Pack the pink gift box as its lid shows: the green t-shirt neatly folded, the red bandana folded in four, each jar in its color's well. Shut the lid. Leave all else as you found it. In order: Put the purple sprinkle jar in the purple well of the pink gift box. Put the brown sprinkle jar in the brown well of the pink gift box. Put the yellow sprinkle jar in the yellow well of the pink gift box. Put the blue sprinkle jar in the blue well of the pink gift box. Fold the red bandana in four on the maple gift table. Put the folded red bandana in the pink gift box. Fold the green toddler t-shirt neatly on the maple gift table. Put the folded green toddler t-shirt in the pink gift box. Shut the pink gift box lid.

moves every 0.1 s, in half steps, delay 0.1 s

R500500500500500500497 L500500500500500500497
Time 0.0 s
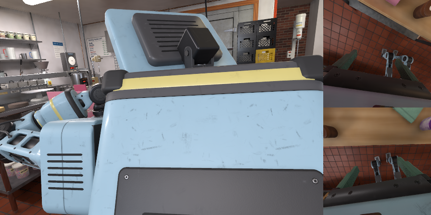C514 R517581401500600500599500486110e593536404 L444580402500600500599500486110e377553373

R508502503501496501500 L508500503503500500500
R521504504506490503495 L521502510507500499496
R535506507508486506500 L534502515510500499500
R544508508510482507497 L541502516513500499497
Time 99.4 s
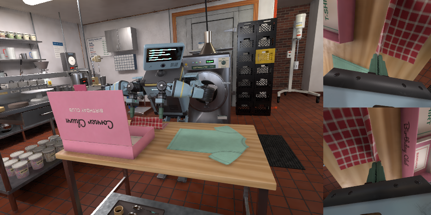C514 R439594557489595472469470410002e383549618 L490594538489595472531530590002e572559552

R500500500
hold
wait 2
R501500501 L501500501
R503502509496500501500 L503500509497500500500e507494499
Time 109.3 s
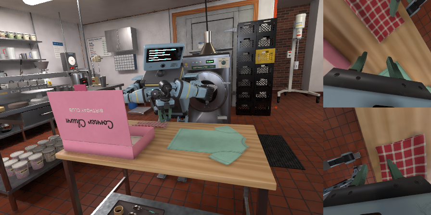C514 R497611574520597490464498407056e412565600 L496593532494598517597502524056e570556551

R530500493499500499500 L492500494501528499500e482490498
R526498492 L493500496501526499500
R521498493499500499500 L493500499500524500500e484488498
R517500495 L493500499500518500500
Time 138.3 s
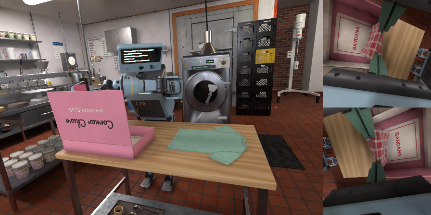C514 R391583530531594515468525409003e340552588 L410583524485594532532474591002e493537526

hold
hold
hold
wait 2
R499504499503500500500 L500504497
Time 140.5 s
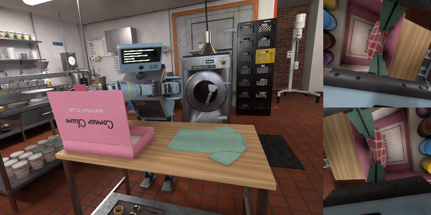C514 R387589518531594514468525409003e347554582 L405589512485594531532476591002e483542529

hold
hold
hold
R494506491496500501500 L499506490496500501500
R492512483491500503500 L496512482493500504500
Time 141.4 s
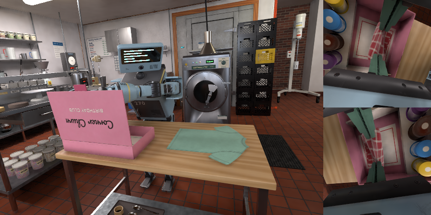C514 R385594512529596505467515407003e347555582 L403594506481596523533484593002e483544529

R489524474487502501500 L492524474489500506500e500500500
R490526476489500503500 L493524476489500506500e500506497
R492526477489500503500 L493526476489498506500
R490526479489500503500 L493526476490498504500
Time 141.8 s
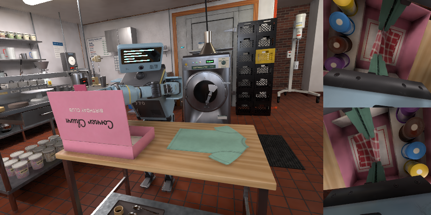C514 R383599507527596497467506406003e347557582 L401599501477596515534494594002e483546529

R490526482491500503500 L493524479493500504500
R492524483493500501500 L495522483493500504500
R493522484494500503500 L496522484494500503500
R493520487494500503500 L497522486494500500500
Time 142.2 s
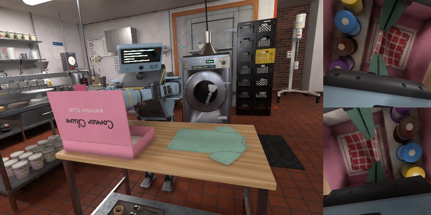C514 R382604503526596491467500406003e347559582 L400604497474596510533500594002e482549529

R493522490 L496520487494500500500
R494520491497502500500 L497518489496500501500
R496516493 L500516492
R497512494499500501500 L500512494499498501500
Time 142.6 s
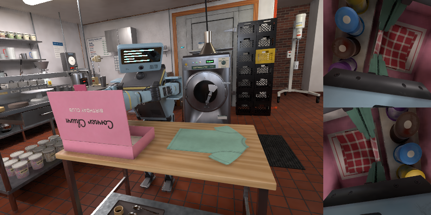C514 R381608500526596488467497406003e348561581 L399608495473596507534503594002e481551530

R497508497 L499506496
R497504500499500501500 L500504497499500499500
R497502500
hold
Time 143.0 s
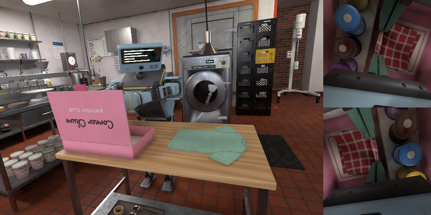C514 R381609500525596487467496406003e348562582 L399609494473596506533504594002e480551530

hold
hold
R499500501500500500510 L501502499500500500510
R499500501500500500512 L503502500500500500513
R499500501
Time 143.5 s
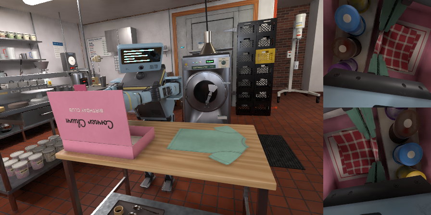C514 R381609500525596487467496406015e348562582 L399609494473596506533504594015e481551529

R501498501499500501507 L500500503499500501507
L499498504
R501496501499500501500 L500496503497500500500
R500492500497500500500 L500492500497500500500
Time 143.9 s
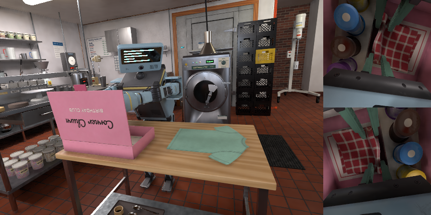C514 R381609500524596487467495406022e347562582 L399609494472596505533505594022e482551529

R499488499496500501500 L499488499496500501500
R500486497496500501500 L499484496496500501500
R500486494496500501500 L499484496496500501500
R499488493493500501500 L499488493494500503500
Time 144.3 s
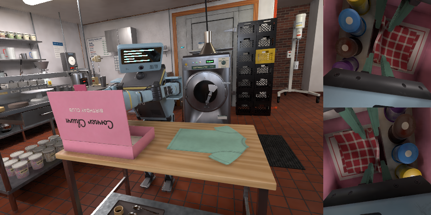C514 R381606500524596484467492406022e346561583 L399606494472596502533508594022e483549528

R497492491493500501500 L497492491493500504500
R496496490493500501500 L496496490493500504500
R494496489493500501500 L494498489494500506500
R494496491494500500500 L497496489496500504500
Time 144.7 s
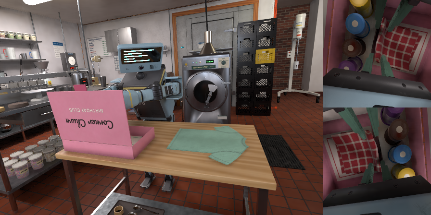C514 R380604498523595478467487407022e346561583 L398605492468595497533514593022e485548528

R496494493494500500500 L499494493
R499486499 L500484497e501486501
R501476504500500500500 L501476504e506478500
R503464509e496476501 L504464507
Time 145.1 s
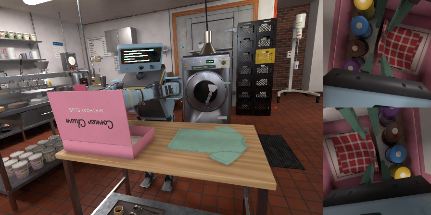C514 R379601497523594476467484407022e345560584 L398601491468595496533515593022e485546527

R501460510503500500503 L506458511501500499503
R501462510 L506462509
R501472510 L504470507
R501482504501500499500 L501484504501500501500
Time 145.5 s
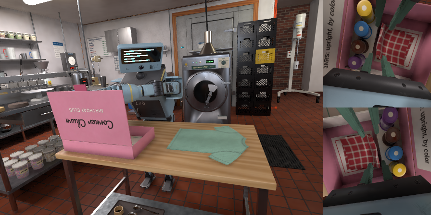C514 R380594499523595477467485407025e344555584 L399594493468595497533514593025e487541527

hold
hold
hold
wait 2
R503508506500500500497 L501508507501500499497
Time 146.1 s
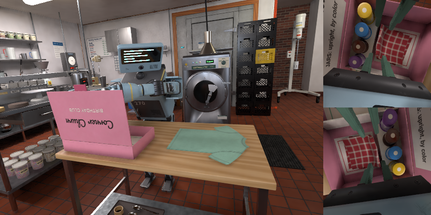C514 R380593499523595478467486407025e344555584 L399593493468595497533514593025e487541527

R506516514503500500495 L504516516503500497500
R508524520506500500500 L505524520504500496497
R510526521506500500497 L507526521504500496495
R511530523506500500500 L507530524504500496500
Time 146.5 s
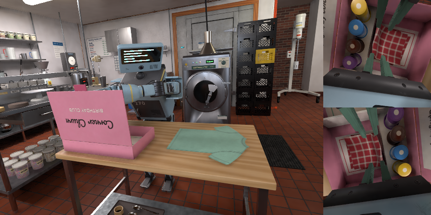C514 R381597503523595481467489406017e343557586 L400597497470595500533511594017e489543526

R510530524506500500500 L505530526503500497500
R510530521506500500500 L505530526504500496500
R508528520506500500495 L504528521504500496495
R507526516506500500500 L504526516504500496500
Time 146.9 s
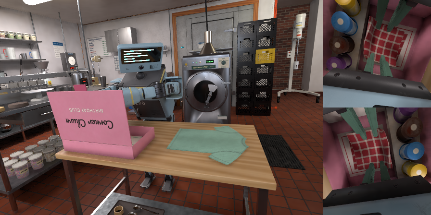C514 R384604508523596484467493406012e342561587 L402604502473596502533507594012e490545526

R504522510506500500500 L503522511
R501518504 L501518504504500499500e496504501
R501516501504500499500 L500516500504500499500
R500516500504500499500 L500514500504500499500
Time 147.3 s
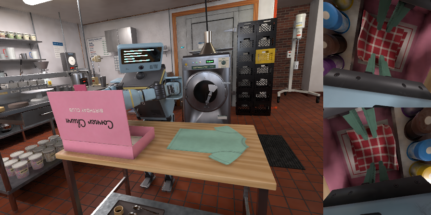C514 R384608509523596488467496406012e342562587 L402608503474597505533504594012e489547526

R500516500504500499500 L500514500504500499500
R500512500504500499500 L500512500504500499500
R500508500504500499500 L499510501504500499500
R501506499 L500508500
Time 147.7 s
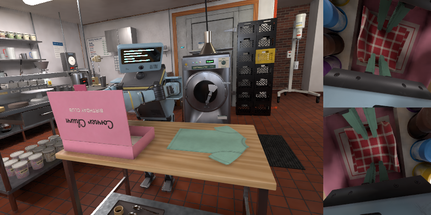C514 R384611509524597491467499406012e343564586 L402611504475597508533501594012e488549526

R501506499
R501506501e499496499 L501504501
R501506504 L501506504
R503506509 L503504509
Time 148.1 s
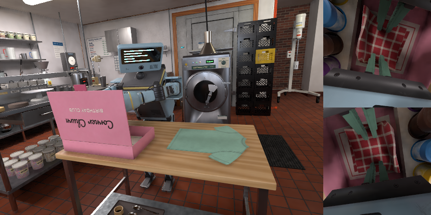C514 R384611509524597491467499406012e343563586 L402611504475597508533501594012e488549526

R504506513 L504504513501500499500
R506506514 L506504514
R504506516 L506504514
R503506511 L504504510
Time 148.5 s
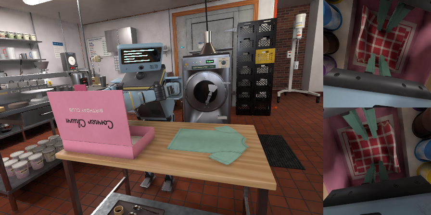C514 R385611512524597491467499406012e341563588 L403611506476597508533500594012e490549525

R503504509 L501504507
R501500504 L500500503
R500494500 L500494500
R497486497 L500486497
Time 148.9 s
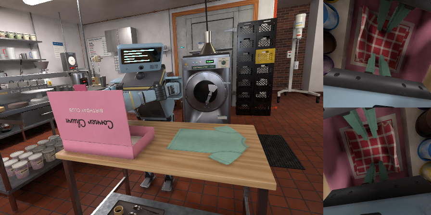C514 R386610513524597491467500406012e341563588 L403610507476597509533500594012e490548525

R499480496 L499478496
R499480496 L499478496
R500484497 L500484497
R500490497 L500492497
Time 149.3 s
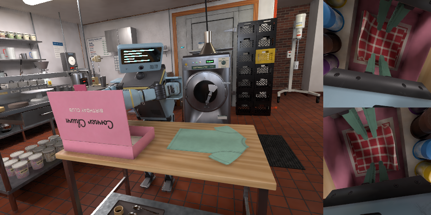C514 R385606512524597491467500406012e341561588 L403606506476597509533500594012e490547525

hold
hold
hold
R497500494 L497500494
R494502486 L494502486
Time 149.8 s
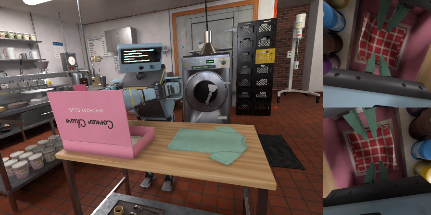C514 R385606511524597491467500406012e342561587 L403606506476597508533500594012e489547526

R492504480 L492504480499500501500
R492504477499500501500 L492504477
R493502479 L493504479e483500508
R493504479497500500500 L495504480497500500500
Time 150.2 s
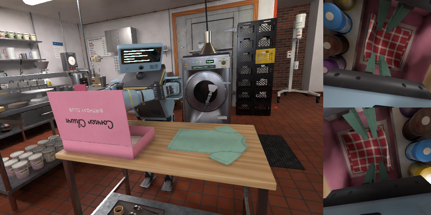C514 R383607506524597491467499406012e344561585 L401607501475597508533501594012e486548527

R493506482 L493504482
R494508486499500501500 L494508486
R494508486 L496510487499500501500
R496510487 L496510487
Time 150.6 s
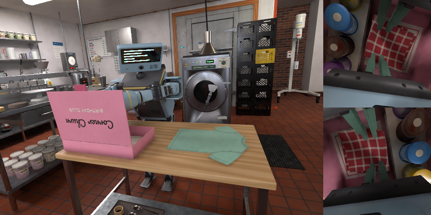C514 R382608503523597490467498406012e346561583 L400608498475597507533502594012e483549528

R497510489497500500500 L496510487
R496510490 L496512490
R496508493 L496510493497500500500
R499508496 L497508494
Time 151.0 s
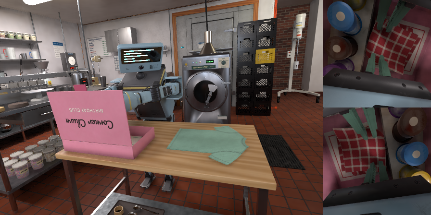C514 R381610501524597488467497406012e348562582 L399610496475597506533503594012e481551530

R499506496 L499506496
R500506497 L500504497
R499506499 L500504497
hold
R499500499 L500500497
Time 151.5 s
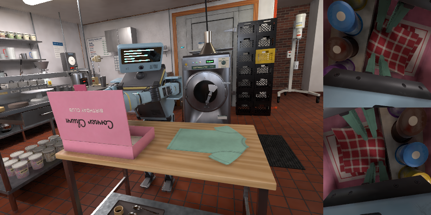C514 R381611501523596488467497406012e348563582 L399611495475597505533504594012e480551530

R499494499 L501494499
R500486500 L500486500
R501478501500500500503 L500476500500500500503
R501470501e497480500 L500468503500500500503
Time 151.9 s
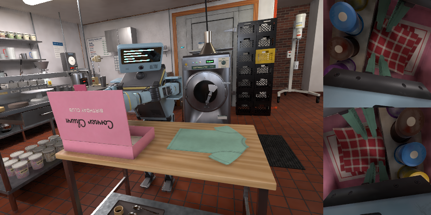C514 R381609501523597489467497406012e348561581 L399609495475597505533504594012e480550530

R501464504497500500500e491476503 L503464506499500501500
R501456510 L507456507
R503450514497500500503 L508450509499500501503
R504448513497500500500 L508450511499500504500e527464490
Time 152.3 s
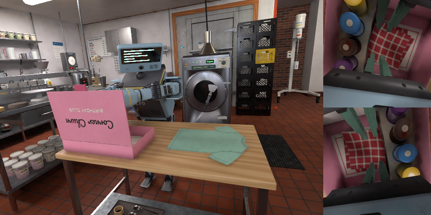C514 R381600502523596487467495406018e346557583 L400600496474596504533505594018e484545528

R504452513497500500500 L508452511
R503460511 L508458509499500501500
R503470509499500499500 L506470509499500501500
R501482504 L503484506
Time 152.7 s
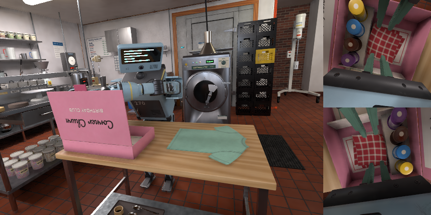C514 R382591505523596485467494406018e344553584 L402590498472596503533507594018e489539527

R499494501500500500503 L501494501500500500503
hold
hold
hold
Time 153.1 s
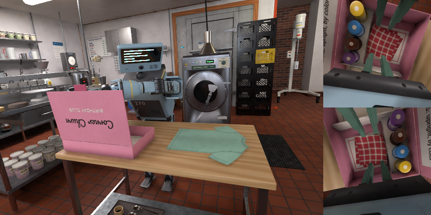C514 R382589505524596485467493406021e344553585 L402589499472596503533507594021e489538527

hold
R500498500 L503492500500502500500
R499496501501500504500 L506484500501504499503
R497494503503500506500 L509480497500504497500
R497494503503500506500 L513482496499504496505
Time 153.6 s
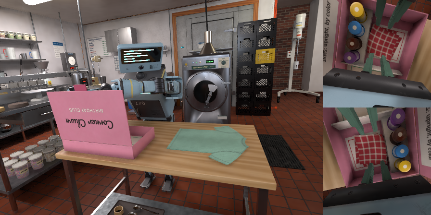C514 R382588505521597486467494406021e344552584 L403586498473596504535506593021e489537527

R497492503504500507500 L520486492499506496500
R497490503507500507500 L530492488497508494506
R497490503506500506500 L541496482496512493500
R496492504504500507500 L550496479494516491500
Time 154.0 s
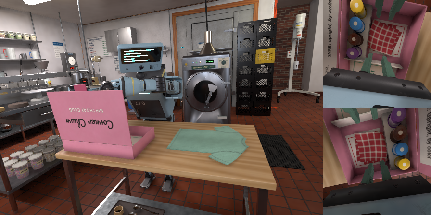C514 R381586506517598489467496406021e346550583 L409584496477597503541507591027e492536526

R496492504506500509500 L557496478493518490500e533486493
R497490503506500509503 L564496474494518489504e538486493
R497490503504500507500 L568496472494518489500e535490490
R497492503504502507500 L565498472494520489500e538494493
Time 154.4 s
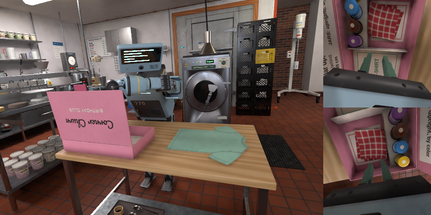C514 R380584507511599493467497406024e348547581 L423583490485599501554507584031e500533524

R496494504504502507500 L560498475494518489500e534496495
R497494503503500506500 L554498478496516490503e526494495
R497494503503500503500 L544498482496514493500
R499496501503500503500 L534500486497510494500
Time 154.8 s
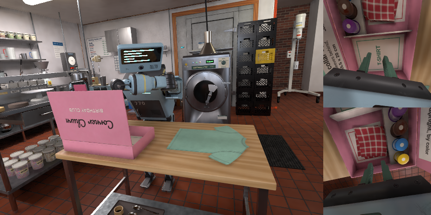C514 R379583507507600495467498406024e349546580 L434583485492600499564506576034e507532523

L518502493499506496500
hold
hold
hold
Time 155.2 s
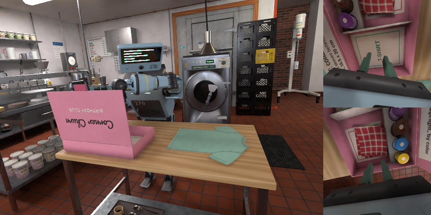C514 R379583507506600496467498406024e349545580 L437583484494600499566505575034e508532523

B500502500
B500504500
L501500499 B500506500
B500509500
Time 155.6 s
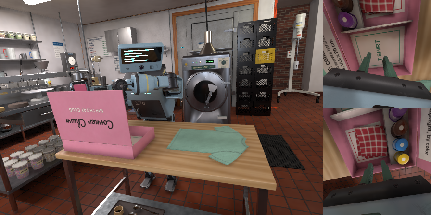C514 R381583507506600496467498406024e350545580 L438583484494600498566505575034e509532522

B500512500
B500515500
B500517500
B500519500
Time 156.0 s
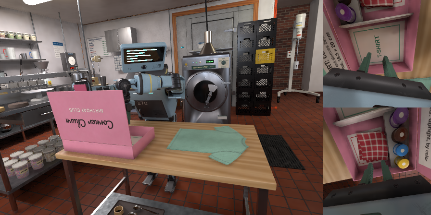C514 R387583505506600496467498406024e356545578 L445583481494600498566505575034e515532520

B500522500
B500524500
B500526500
B500528500
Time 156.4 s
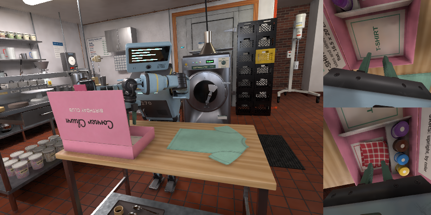C514 R396583502506600496467498406024e366545574 L453583478494600499566505575034e525532517

B500530500
B501532500
B501533500
B500535500
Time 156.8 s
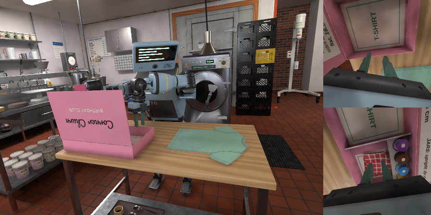C514 R409583497506600496467498406024e379545570 L466583474494600499566505575034e537532512

B500536500
B500537500
B500538500
B500539500
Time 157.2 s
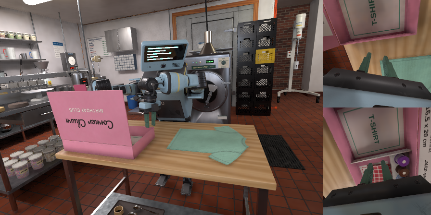C514 R424583492506600496467498406024e394545564 L481583468494600499566505575034e553532507

B501540500
B501540500
B500540499
B500540500
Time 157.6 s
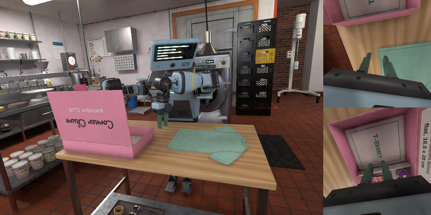C514 R440583485506600496467498406024e410545558 L498583462494600499566505575034e569532501

B500540500
B501540500
B501539500
B500538500
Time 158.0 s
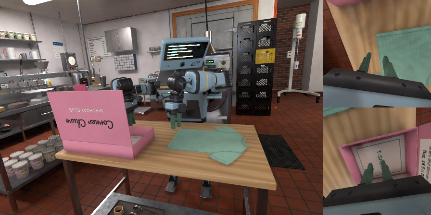C514 R457583480506600496467498406024e426545552 L514583456494600499566505575034e585532495

B500538500
B500537500
B500535500
B500534500
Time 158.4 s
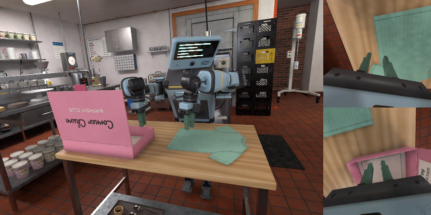C514 R472583474506600496467498406024e441545547 L529583451494600499566505575034e600532490

B501533500
B501531500
B500529500
B500527500
